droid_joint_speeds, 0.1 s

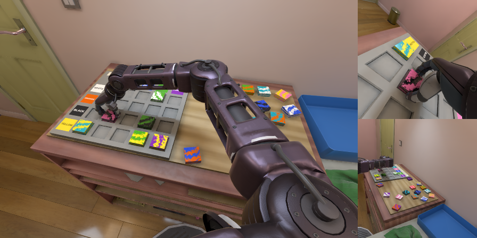R joints 85 26 -96 73 86 -43 3, 613 -26 920, 0 0 -100, 70 71 0, 47, tips 13 8 104, 20 68 105, 5 68 105, -8 36 47, -18 35 43. Torso joints 661. Base. Head -31 50. Camera 117 -42 1378, 55 -34 -76, -52 -86 0

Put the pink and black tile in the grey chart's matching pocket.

[0.00, 0.00, 0.00, 0.00, 0.00, 0.00, 0.00, 0.36, -0.001, -0.025, -0.001, -0.001, 0.021, -0.001, -0.002, 0.029, -0.001, 0.000, 0.000, 0.000, 0.000, 0.000, 0.000, 0.000, 0.000, 0.000, 0.00, 0.00, 0.00]
